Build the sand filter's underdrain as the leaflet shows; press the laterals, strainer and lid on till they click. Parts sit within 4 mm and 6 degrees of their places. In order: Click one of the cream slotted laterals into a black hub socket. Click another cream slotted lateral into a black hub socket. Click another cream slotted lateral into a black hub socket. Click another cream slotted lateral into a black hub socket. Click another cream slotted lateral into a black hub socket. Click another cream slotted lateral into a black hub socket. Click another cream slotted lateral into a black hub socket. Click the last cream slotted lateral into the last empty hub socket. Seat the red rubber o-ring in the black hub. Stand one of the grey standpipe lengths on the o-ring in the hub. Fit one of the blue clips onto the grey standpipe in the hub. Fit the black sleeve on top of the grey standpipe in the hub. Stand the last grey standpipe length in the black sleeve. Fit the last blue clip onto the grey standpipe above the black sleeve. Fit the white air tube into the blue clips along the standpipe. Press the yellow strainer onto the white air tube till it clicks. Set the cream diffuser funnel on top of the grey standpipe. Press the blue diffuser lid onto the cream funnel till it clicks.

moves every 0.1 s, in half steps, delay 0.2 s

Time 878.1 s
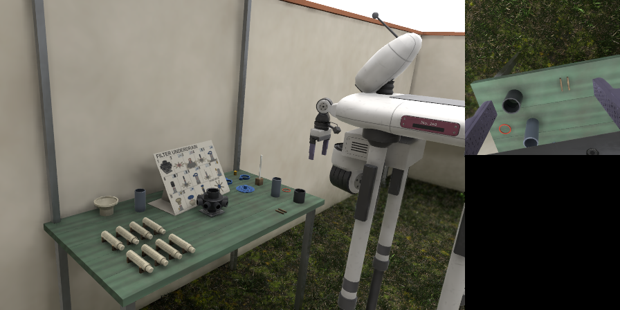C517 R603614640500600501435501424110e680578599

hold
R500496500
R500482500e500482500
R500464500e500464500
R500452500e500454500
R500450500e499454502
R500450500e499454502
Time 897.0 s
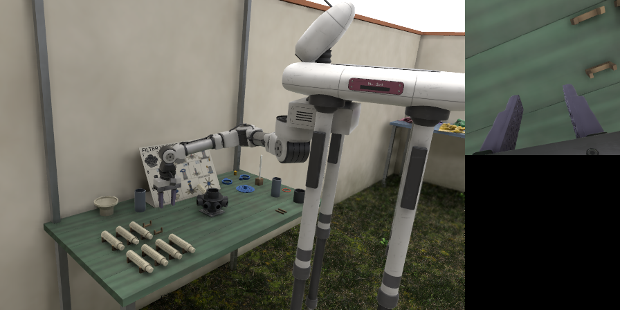C517 R433672600500600501424501435047e515595635

R443514400499488502500e419512441
R451512415499490502500
R465508439499492502500
R476506460500494500500
R488502483
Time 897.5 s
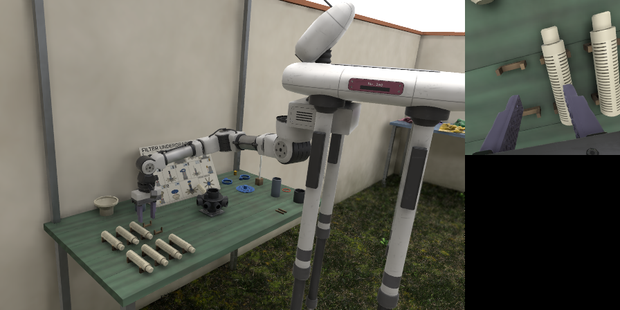C517 R420676576500600501431501427047e496599621

R497500495
hold
hold
R498514499
R498530499
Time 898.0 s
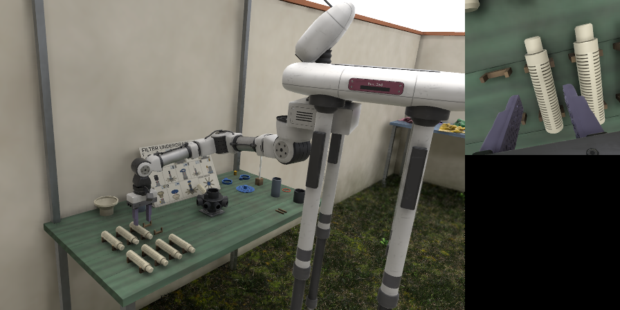C517 R418676574500600501432501427047e494599619

R500544500e498518493
R500550500e499522492
R498542499e499520492
R500532500500500500469e499514494
R500520500
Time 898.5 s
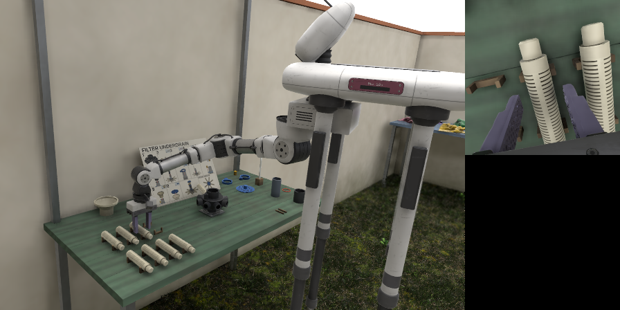C517 R418687573500600501432501427047e493604617

hold
hold
hold
hold
hold
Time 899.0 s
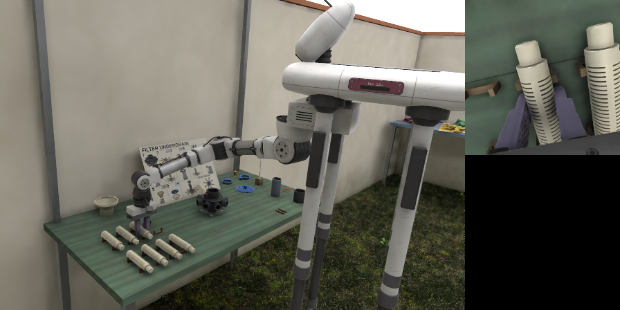C517 R418689574500600501432501427026e493605616

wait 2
R500482500
R502464504
R508456522500498500500
R517460543500494500500
R527470574500488500500e544474547
R537478599500486500500e560476556
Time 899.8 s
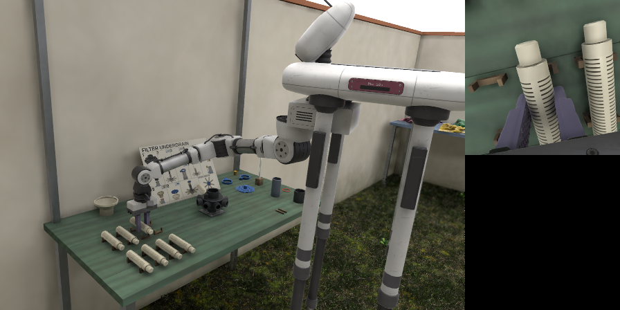C517 R419682577500600501433501426026e496601621

R544484615500484500500e573482559
R547484622500482500500e573482553
R547486622500482500500e571484546
R547484622501484498500e569484539
R547484622501484498500e568486534
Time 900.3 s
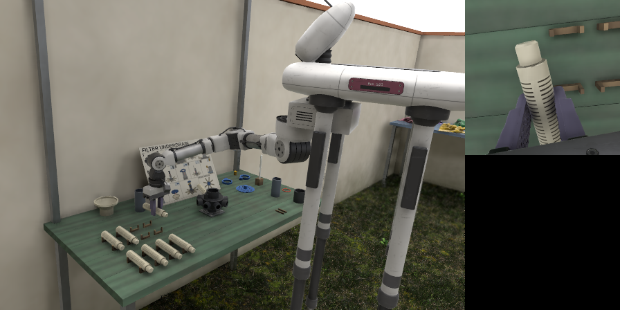C517 R430676605499600501444500417026e515596635

R547484622500482500500e567484530
R547484622500482500500e560484524
R546484619501484498500e550488518
R539488603501486498500e544492513
R531496581500488500500e529494509
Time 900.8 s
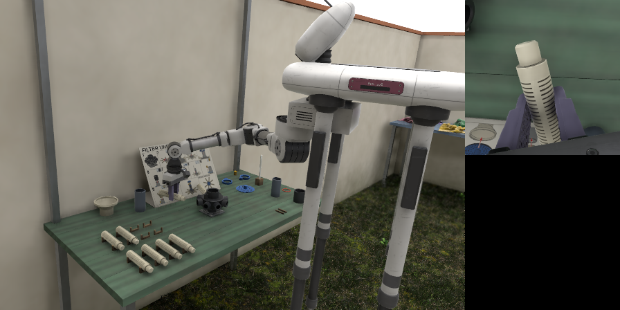C517 R443672638500600501458501409026e532592643

R526516550500492500500
R523536522
R517546504
R511536499
R507520498
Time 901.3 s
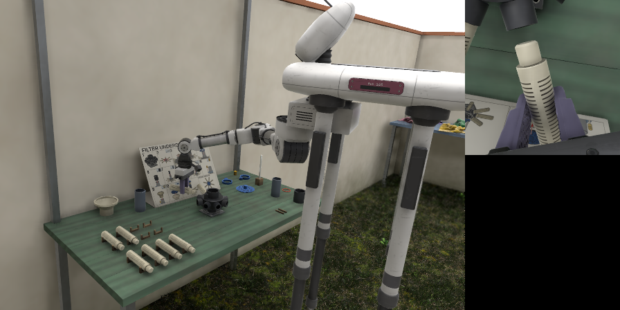C517 R451676653501600501465501406026e538595644

hold
hold
hold
R503500497
R508500496
R514500496
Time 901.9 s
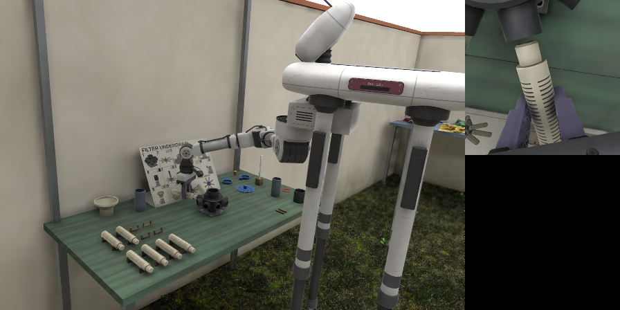C517 R452680652501600501465501406026e538596644

R518500494
R522500492
R525500489
R527500489e525492505
R530500489e525490505
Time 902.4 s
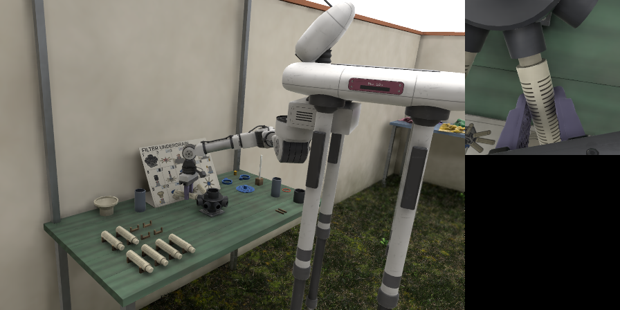C517 R456680651500600501465501406026e544596645

R532502487
R527502489
R514502493
R503502497
R500500500
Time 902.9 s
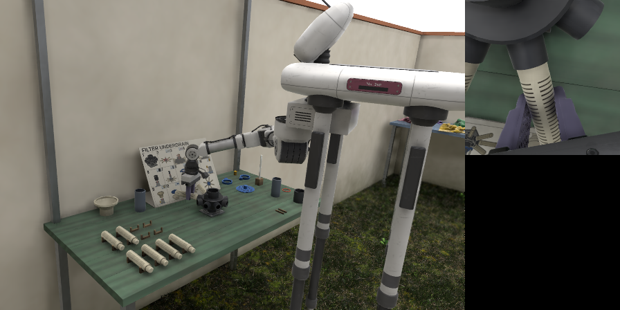C517 R457680650498600502465501406026e545595645

R500500500498500496500
hold
R503500500
R503500500498500496516
hold
R502498501
R500498500
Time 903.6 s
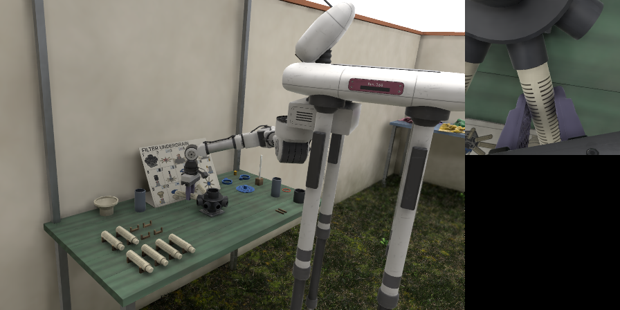C517 R457680650500600501465501406030e544596645

R498498499
hold
R500494500
R500478500
R500460500
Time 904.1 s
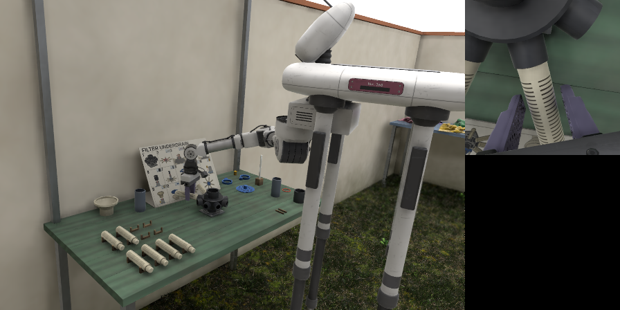C517 R457680650501600501465501406042e543595645

R498446493e505466504
R490444481500502500505
R475464455500506500500
R460490430500510500500
R446508405500512500500e441506487
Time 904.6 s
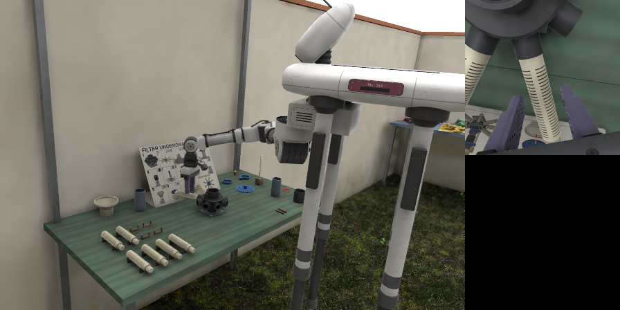C517 R455667646501600501463501407047e542589645

R437512388500514500500e427506481
R435514381500516500500e420512475
R434514380500516500500e415516468
R432512381500514500500e414514462
R432512381499514502500e412514455
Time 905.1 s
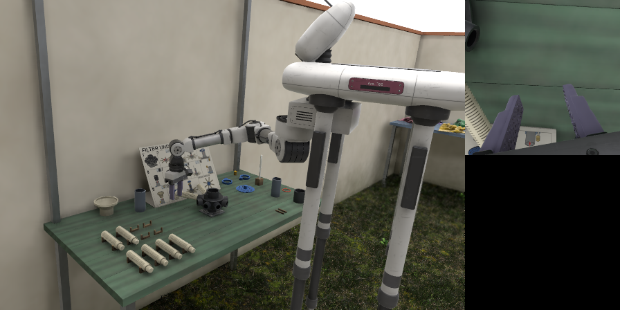C517 R440670620501600501453501412047e523592640

R434512382499516502500e413516448
R434512382500516500500e411514438
R434512380500514500500e414518431
R435512381499514502500e415516424
R441512393500514503500e423512423
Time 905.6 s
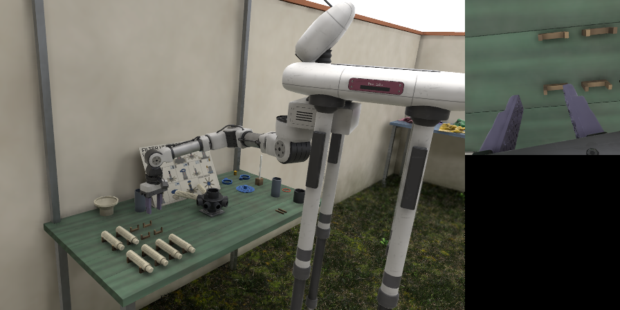C517 R422673588500600501441501420047e499596624

R448510407502512501500e437510426
R461508431500508500500e455508442
R476504457499506502500
R488500480
R497500495
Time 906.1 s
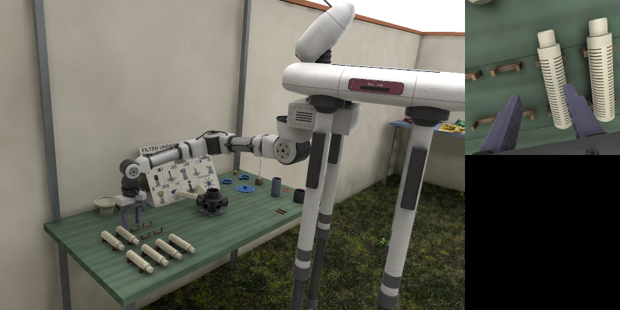C517 R408676564500600501433501426047e484598607

hold
hold
R500516500
R500532500
R500544500
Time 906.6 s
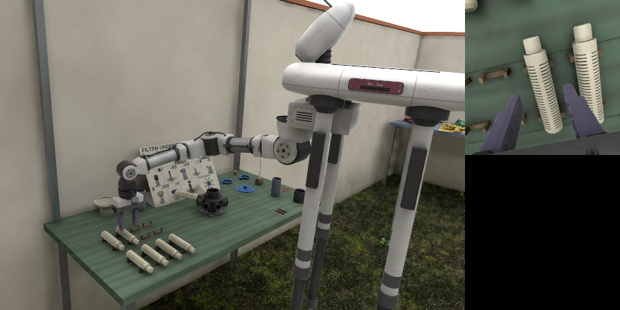C517 R407677562499600501432500427047e484599607

R499548502
R500542500
R500532500500500500469
R500518500
R500508500
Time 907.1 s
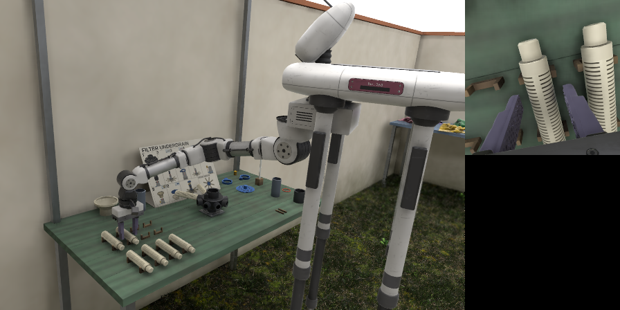C517 R407688562499600501432500427047e484606604

R500502500
hold
hold
hold
hold
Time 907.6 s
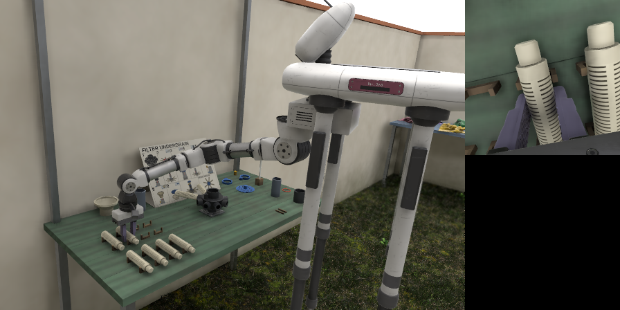C517 R407689562499600501432500427026e484606604

hold
R500484500e497484503
R502466504500498500500
R510456513500492500500
R520458529500484500500
R533470551500472500500
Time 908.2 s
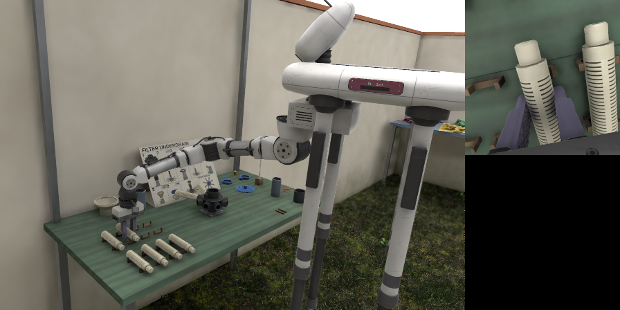C517 R409682564499600501435500424026e484602607

R548480571500462500500e550482565
R560484587500454500500e563478574
R567484598501448498500e575478576
R569482602501444498500e579476571
R570482600500444497500e585474566
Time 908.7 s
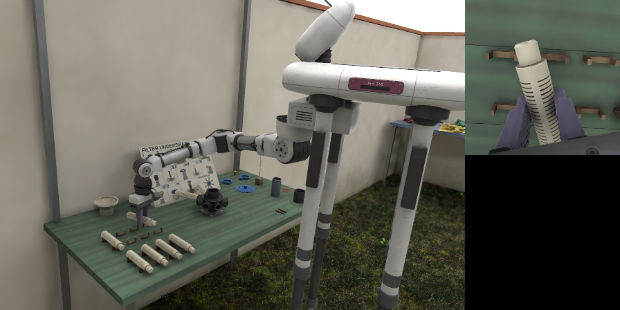C517 R423677586499600501470501405026e499597624

R569482602498444499500e585476558
R569484602500444500500e585476551
R567484598500446500500e586476543
R562484591501450498500e583480535
R552488578501458498500e568482525
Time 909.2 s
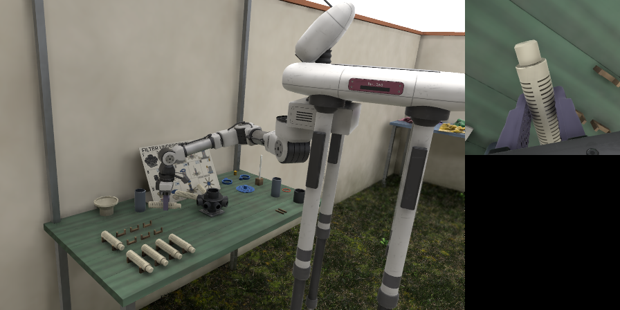C517 R440673610499600500516501401026e523591640

R542500561501466498500e551490517
R532520540500478500500e538502511
R523538522500490500500
R517542511
R512534507
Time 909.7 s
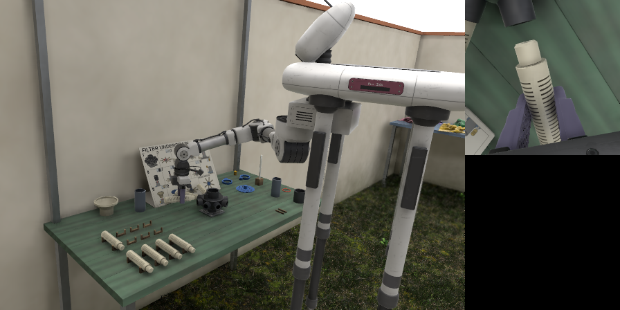C517 R451675624500600501541501409026e535590644

R506518502
R500506500
hold
hold
R504500501
R507500504
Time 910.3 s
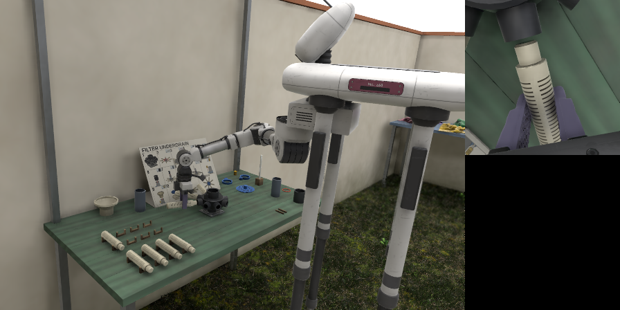C517 R452680625500600501541501409026e536593644

R513500506
R518500507
R522500511
R527500512
R527500512
